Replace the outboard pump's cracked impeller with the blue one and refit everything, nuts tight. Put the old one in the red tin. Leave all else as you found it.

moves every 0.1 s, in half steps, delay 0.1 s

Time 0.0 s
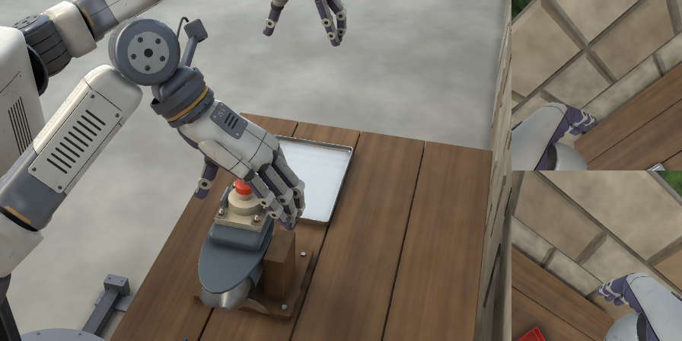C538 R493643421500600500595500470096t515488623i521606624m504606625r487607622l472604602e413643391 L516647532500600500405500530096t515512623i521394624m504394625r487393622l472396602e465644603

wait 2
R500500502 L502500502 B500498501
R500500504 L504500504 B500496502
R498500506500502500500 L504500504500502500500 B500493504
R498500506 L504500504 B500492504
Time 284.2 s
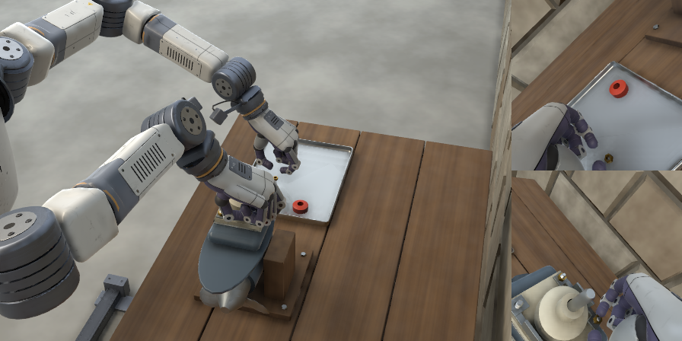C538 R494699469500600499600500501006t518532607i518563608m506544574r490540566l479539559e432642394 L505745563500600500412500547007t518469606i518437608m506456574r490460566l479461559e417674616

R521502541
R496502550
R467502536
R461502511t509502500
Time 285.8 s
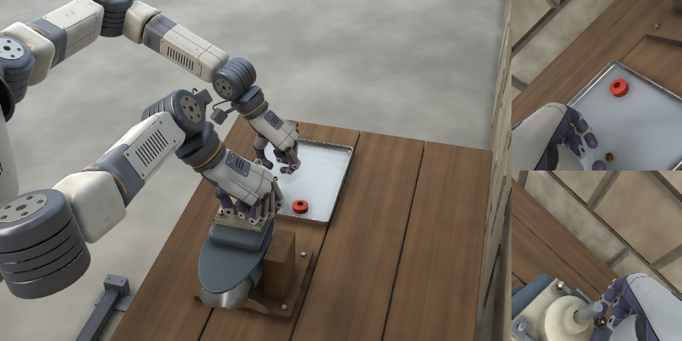C538 R494699471500600499598500480005t518533606i519563609m506544574r490540566l479539559e434641399 L505746564500600499411500546007t518469606i518437608m506456574r490460566l479461559e417674616

R526498524t500499500
R504500550500492500500t498500500
R473500544500474500500
R461502517500466500500
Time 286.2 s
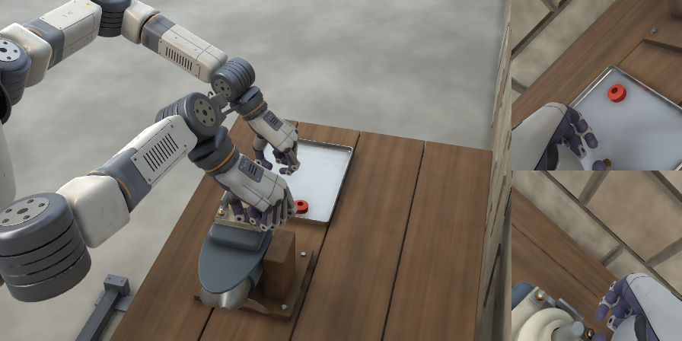C538 R496699472500600500598500482004t509533606i518561608m506544574r490540566l479539559e435641401 L505745562500600500412500547007t518469606i518437608m506456574r490460566l479461559e417674616

R478500470500474498500t506500500
R505500454500482500500
R531502456t501500500
R533500490t499500500e505500512
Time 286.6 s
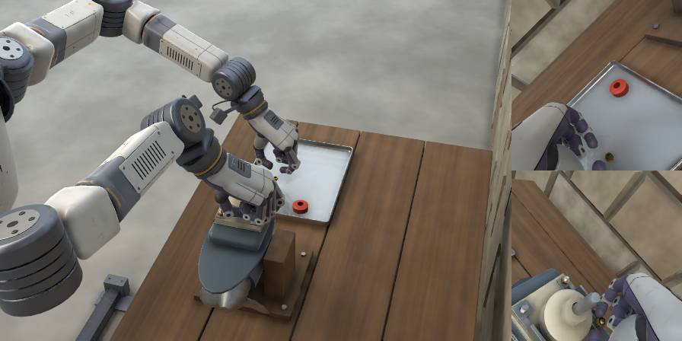C538 R494699470500600499600500501005t519533606i518562608m506544574r490540566l479539559e432643394 L505745563500600499412500547007t518469606i518437608m506456574r490460566l479461559e417674616

R521500539
R496500554500508500500
R471500540502524498500
R463502515502530498500t509501500
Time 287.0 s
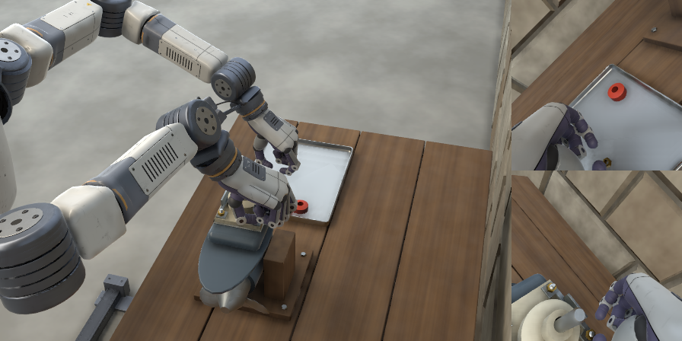C538 R496699472500600500600500495006t508532606i518561608m506544574r490540566l479539559e435641400 L505745562500600500412500547007t518469606i518437608m506456574r490460566l479461559e417674616

R472500472498528500500t506501500
R495498456498518502500
R523502452498512502500
R530502474i499496498
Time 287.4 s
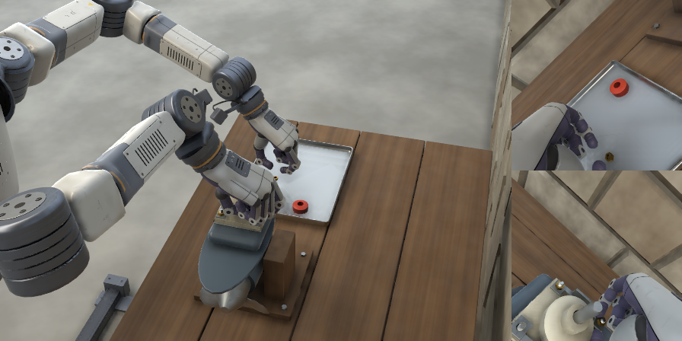C538 R494699471499600499598500479005t518533606i518563609m506544574r490540566l479539559e434640399 L505746564500600499411500547007t518469606i518437608m506456574r490460566l479461559e417674616

R526500526t499500500
R504500550498492500500
R471500544500474498500
R461502515502466498500t508500500
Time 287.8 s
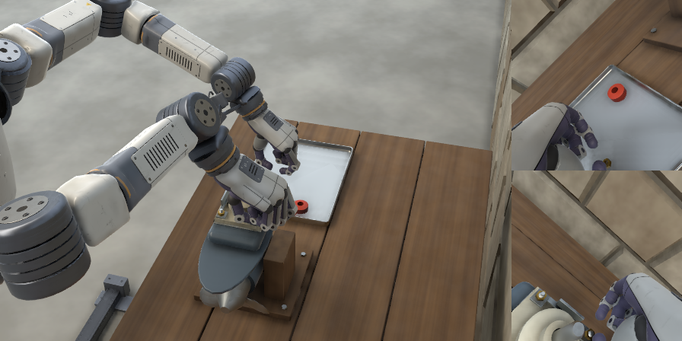C538 R496699472500600499598500482005t509532606i518561607m506544574r490540566l479539559e435641401 L505745562500600500412500547007t518469606i518437608m506456574r490460566l479461559e417674616

R480500467500474500500t505500500
R505500454500482502500
R531502456t501500500
R536502477
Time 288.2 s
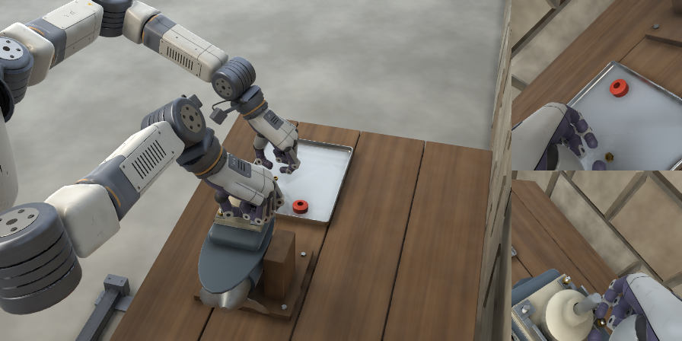C538 R494699471500600499600500501006t518532607i518562608m506544574r490540566l479539559e432642394 L505746564500600499411500547007t518469606i518437608m506456574r490460566l479461559e417674616

R520500531t499500500
R496500552498510498500
R469500542500524498500
R457500517502528500500t508500500
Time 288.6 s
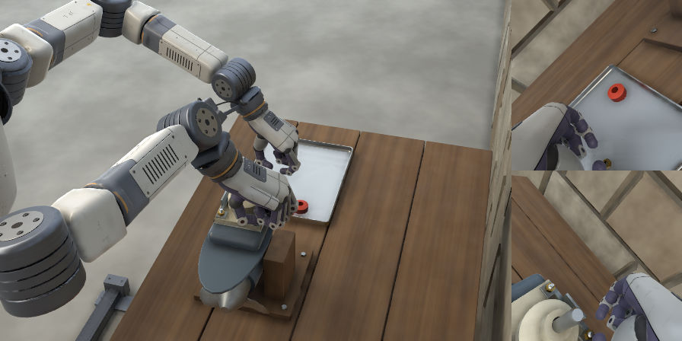C538 R497699472500600499600500494003t507535605i518561607m506544574r490540566l479539559e434642400 L505745562500600500412500547007t518469606i518437608m506456574r490460566l479461559e417674616

R461498489500526500500t511497502
R491498463498520500500t505499501i500499500
R522502466t502499501i501495499
R538502493t500499500
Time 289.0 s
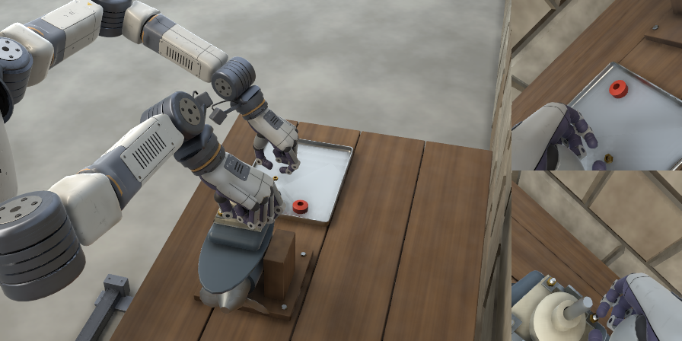C538 R492698470500600500598500479005t518533606i518564608m506544574r490540566l479539559e434640399 L505745563500600499412500547007t518469606i518437608m506456574r490460566l479461559e417674616

R528502534
R501500548498492500500
R471500540500476498500
R461500515502468500500t509501500i500501500
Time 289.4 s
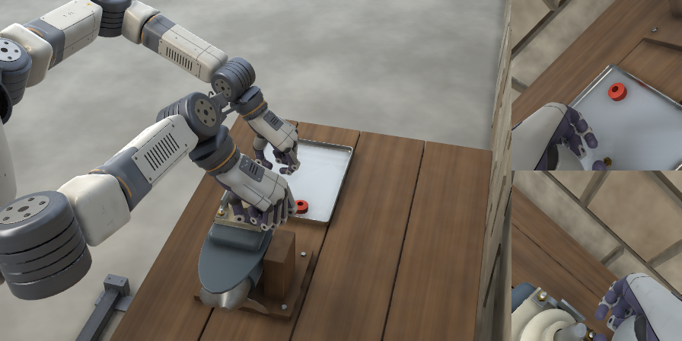C538 R496699472500600500598500483005t509532606i518561608m506544574r490540566l479539559e435641402 L505745562500600500412500547007t518469606i518437608m506456574r490460566l479461559e417674616

R478500468500472500500t505501500
R505500454500482500500
R533502456t501500500i499497499
R530502476500502500500
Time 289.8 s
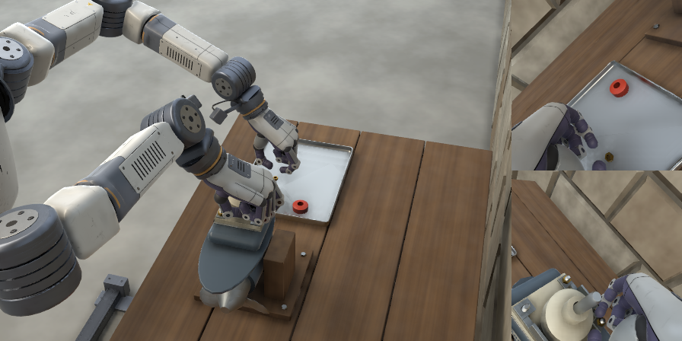C538 R494699470500600499600500501006t518533607i519563608m506544574r490540566l479539559e432643394 L505746564500600499411500547007t518469606i518437608m506456574r490460566l479461559e417674616

R503500516t499500500
R488500529
R491498519
hold
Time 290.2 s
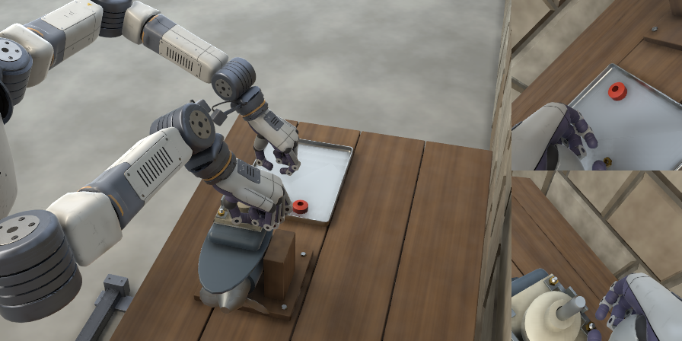C538 R495699472500600500600500501005t518533606i518561608m506544574r490540566l479539559e433642396 L505745563500600500412500547007t518469606i518437608m506456574r490460566l479461559e417674616

hold
hold
hold
hold
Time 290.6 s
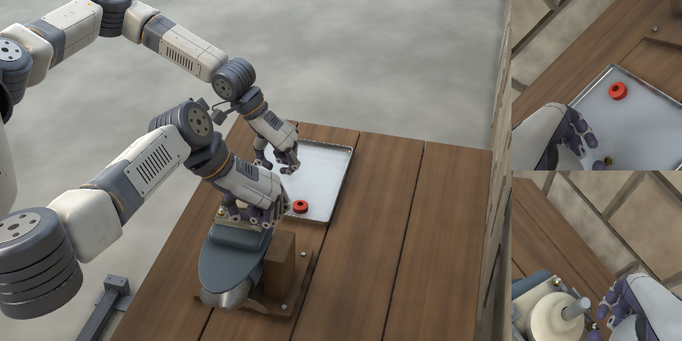C538 R495699471500600500600500500005t518533606i518561608m506544574r490540566l479539559e433642396 L505745562500600500412500547007t518469606i518437608m506456574r490460566l479461559e417674616

hold
R487502511
R477502520
R481500493
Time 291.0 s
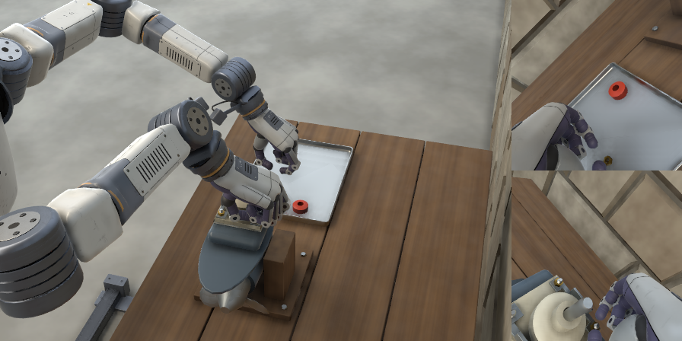C538 R494699473500600500600500500005t517533606i518563608m506544574r490540566l479539559e434642397 L505745562500600500412500547007t518469606i518437608m506456574r490460566l479461559e417674616

R495500460
R517500459
R535500481i501495498
R530500524i500499499
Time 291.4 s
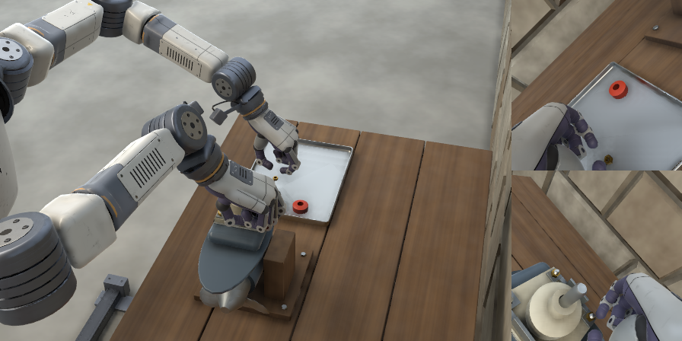C538 R495699468500600500600500500005t517533606i518562608m506544574r490540566l479539559e432643394 L505745562500600500412500547007t518469606i518437608m506456574r490460566l479461559e417674616

R510502553500502500500
R483500545500516500500i500501500e513484541
R462502527500528500500t508501500
R462500501500528500500t513500500
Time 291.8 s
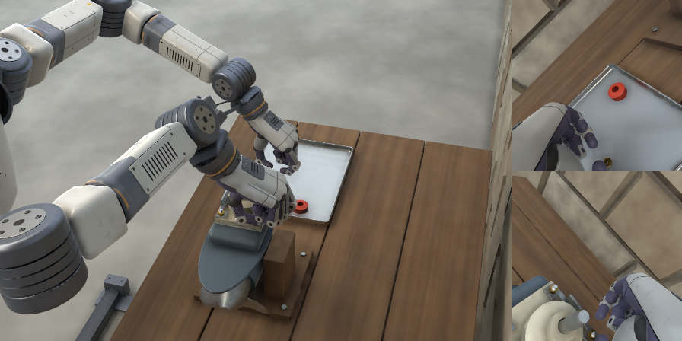C538 R495699473500600501600500492005t512532607i518561607m506544574r490540566l479539559e435641401 L505745561500600500412500547007t518469606i518437608m506456574r490460566l479461559e417673616

R483500461500524500500t504500500
R511500451500516500500
R531500456i498498500
R535500479
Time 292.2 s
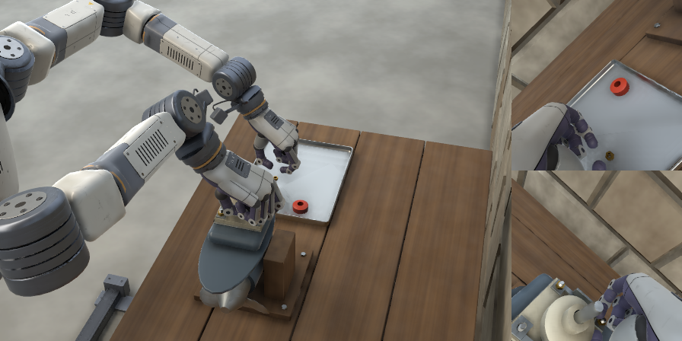C538 R494699474500600501598500481004t517532607i520559606m506544574r490540566l479539559e435640401 L505746564500600499411500546007t518469606i518437608m506456574r490460566l479461559e417674616

R521500517502500500500i498502502
R492502533500484500500i500501501
R470504522498472500500t501503498
R469502484500470500500t500501499
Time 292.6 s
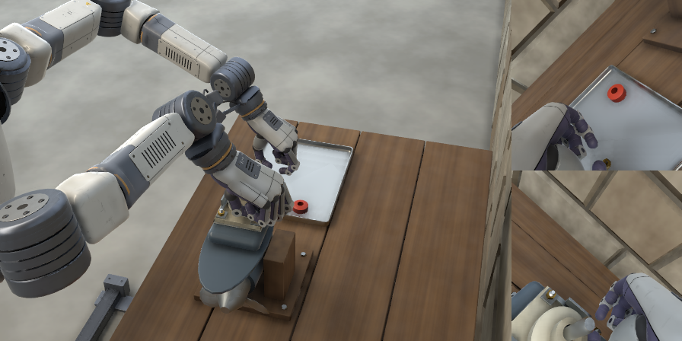C538 R495699474500600499599500486003t517534606i518561608m507544574r490540566l479539559e434641401 L505745562500600500412500547007t518469606i518437608m506456574r490460566l479461559e417674616

R485500455502476500500t501498501
R517500453498488500500i500498499
R535500479i500495498
R532500524
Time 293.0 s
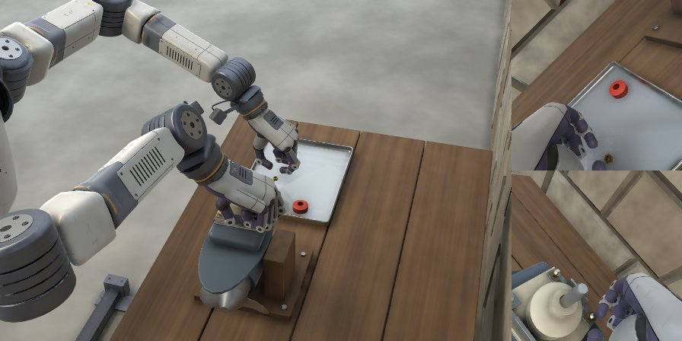C538 R495699467500600500600500501005t518533606i518562608m506544574r490540566l479539559e432642394 L505745562500600500412500547007t518469606i518437608m506456574r490460566l479461559e417674616

R510502553500502500500i500499499
R481500545500516500500t501500500
R462500529502530500500
R460500501502528500500
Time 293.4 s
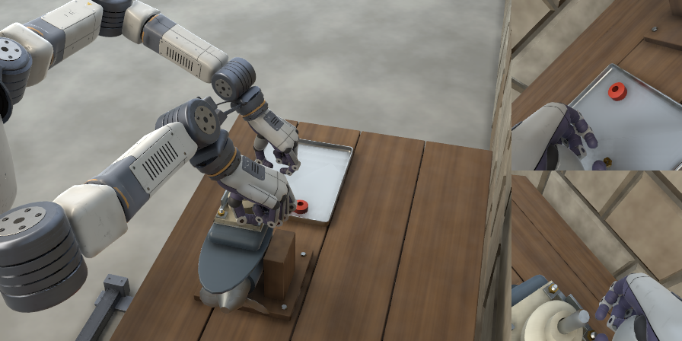C538 R496699472500600500600500492004t509533606i518561607m506544574r490540566l479539559e435641401 L505745561500600500412500547007t518469606i518437608m506456574r490460566l479461559e417674616

R479498465498524498500t506500500
R509500451498516500500t503500500
R533500454
R535500479t503500500
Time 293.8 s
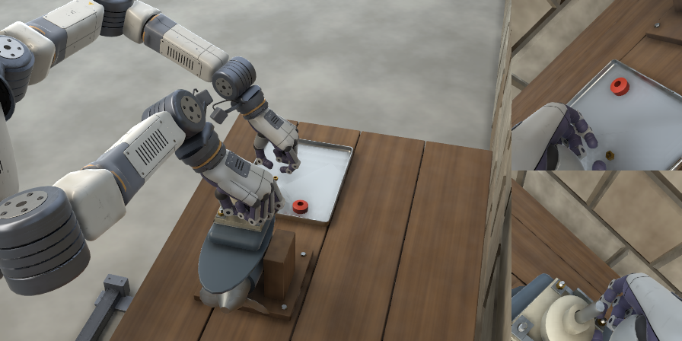C538 R494699473500600500598500481005t517532606i519561607m506544574r490540566l479539559e434641400 L505746564500600499411500546007t518469606i518437608m506456574r490460566l479461559e417674616

R516500527502498500500t501500500i499500501
R491502539500484500500t500503498
R470504524500472500500
R471500482500470500500
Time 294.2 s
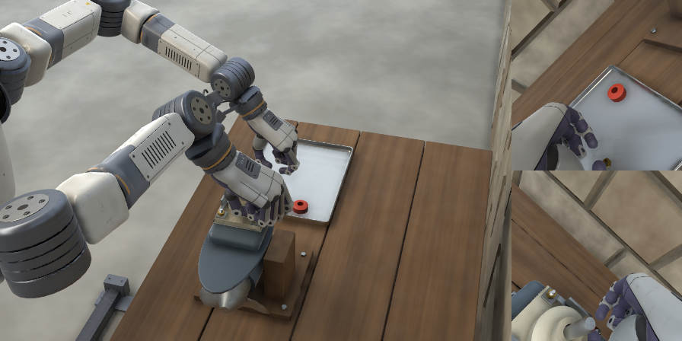C538 R495699474500600499599500486003t516535605i518561608m506544574r490540566l479539559e435641400 L505745562500600500412500547007t518469606i518437608m506456574r490460566l479461559e417674616

R485498455500476500500
R515500455498488500500i500498498
R533502480t499499501i500496498
R521502511i500499499
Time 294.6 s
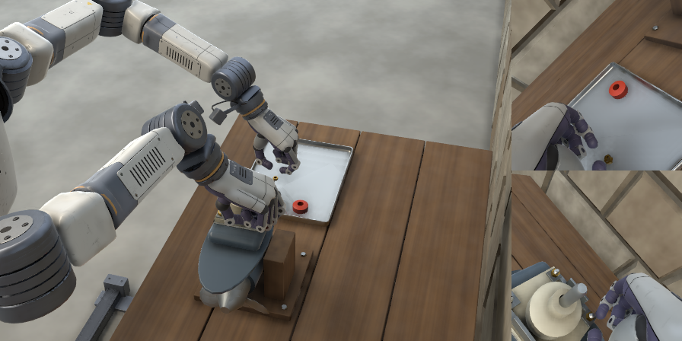C538 R495699468500600499600500501005t518533606i518562608m506544574r490540566l479539559e432643394 L505745562500600500412500547007t518469606i518437608m506456574r490460566l479461559e417674616

R496502528
R487498521
R493498509
hold
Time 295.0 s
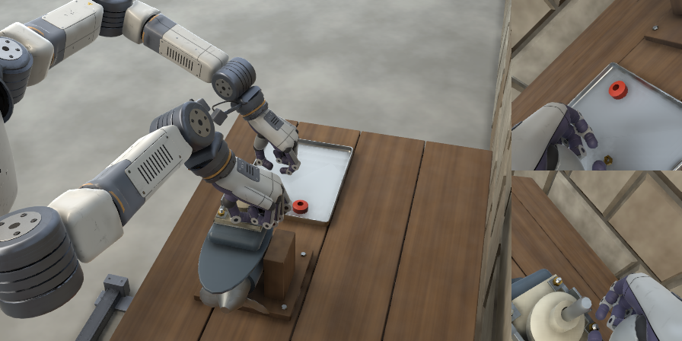C538 R495699472500600499600500501005t517532607i518561608m506544574r490540566l479539559e433642396 L505745563500600500412500547007t518469606i518437608m506456574r490460566l479461559e417674616

hold
hold
hold
R491498515500516500500
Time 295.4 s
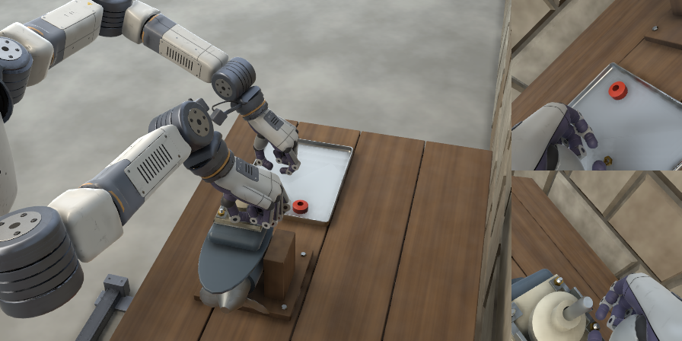C538 R495699472500600499600500501005t517532607i518561608m506544574r490540566l479539559e433642396 L505745562500600500412500547007t518469606i518437608m506456574r490460566l479461559e417674616

R482498525500532500500
R483500511500532500500
R489500485500524500500
R488500469t502499500
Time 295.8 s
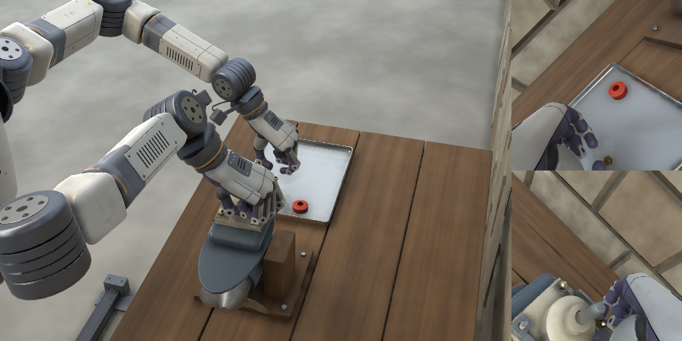C538 R493699474500600500598500482004t515534606i518563608m506544574r490540566l479539559e435640402 L505745563500600500412500547007t518469606i518437608m506456574r490460566l479461559e417674616

R491500459498506500500t503498500
R509500453i499497500
R529500452t504498501
R528502468i499497500
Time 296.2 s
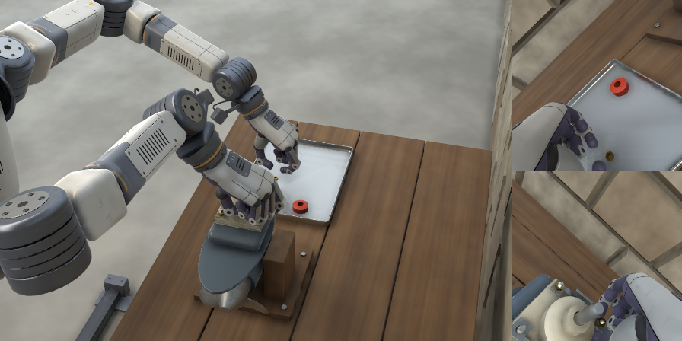C538 R494699471500600498598500479006t517532606i518562608m506544574r490540566l479539559e434641399 L505746564500600499412500547007t518469606i518437608m506456574r490460566l479461559e417674616

R517500515t500500501i499500500
R511500539500500500500t499501500i500501500
R503500542500498500500t500501500i500501500
R480500533502482500500
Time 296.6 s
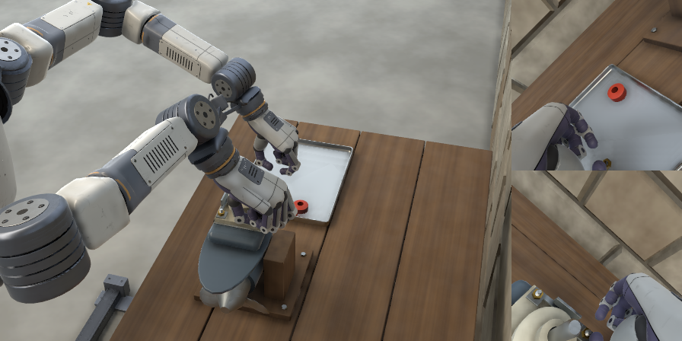C538 R498699470500600499597500478005t510532607i518561608m506544574r490540566l479539559e435641403 L505745562500600500412500547007t518469606i518437608m506456574r490460566l479461559e417674615

R460500527502468500500t509501500e488492479
R463498515502468500500t510498501
R481496489498476498500t506498500
R490500473500486500500t501499500i501493497
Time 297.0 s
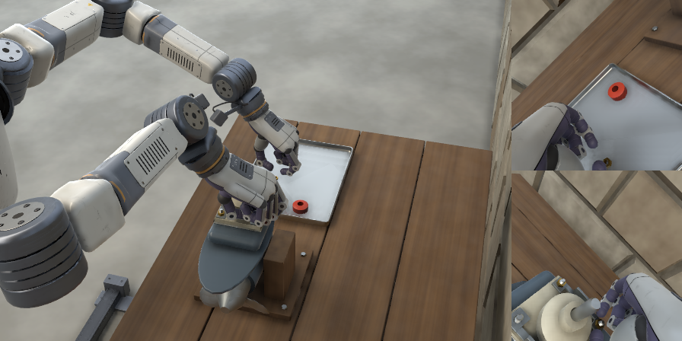C538 R493699473500600500600500497007t517534606i517569611m506544574r490540566l479539559e433641396 L505745563500600500412500547007t518469606i518437608m506456574r490460566l479461559e417674616

R498502466i502490496 L500498496
R519502479
R538500497i500497499
R531500516i500501500
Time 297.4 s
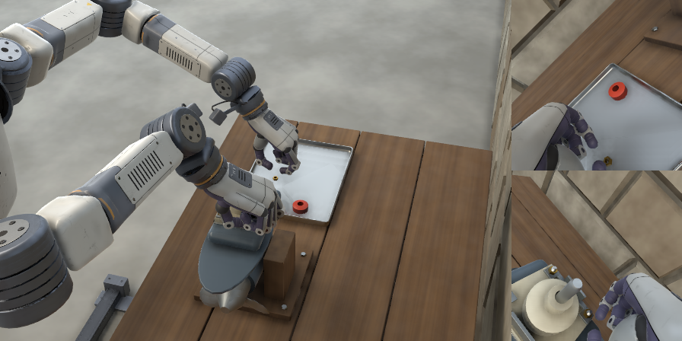C538 R494699468500600500600500501004t518533606i518560607m506544574r490540566l479539559e432642393 L505745562500600500412500547007t518469606i518437608m506456574r490460566l479461559e417674616

R512500527
R500498532i500502501
R497500536500502500500
R480500535500516500500t507500500
